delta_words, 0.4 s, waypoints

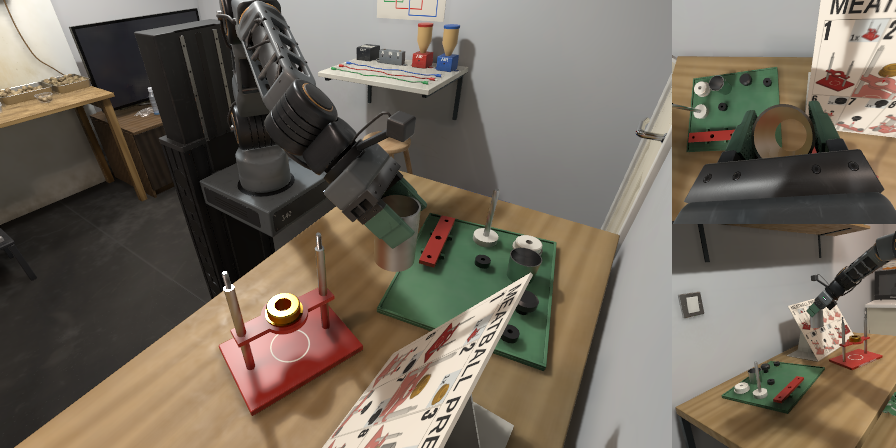R 80 294 415, 70 65 -31, -41 0 -91, 57. Base. Camera 545, -2 58 81, 100 4 0

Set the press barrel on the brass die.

R left 132 up 67 near 13 cw 18 close 10 B500500500
